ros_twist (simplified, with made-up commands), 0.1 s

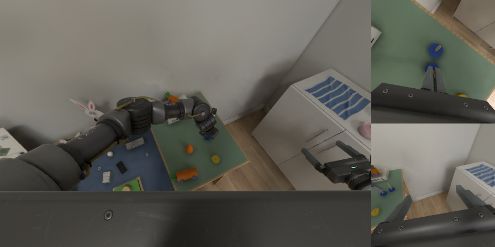R 321 -500 266, 91 4 -41, 15 -96 22, 110. L 499 -129 51, 23 -22 -95, -67 -74 0, 5. Base. Head 0 58. Camera 119 -1 770, 52 0 -85, 0 -100 0

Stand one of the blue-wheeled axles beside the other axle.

right_twist: {linear: {x: 0.000, y: 0.000, z: 0.000}, angular: {x: 0.00, y: 0.00, z: 0.00}}
right_gripper: {position: 0.110}
left_twist: {linear: {x: 0.000, y: 0.000, z: 0.000}, angular: {x: 0.00, y: 0.00, z: 0.00}}
left_gripper: {position: 0.030}
cmd_vel: {linear: {x: 0.000, y: 0.000}, angular: {z: 0.00}}
head: {pan: 0.00, tilt: 0.00}
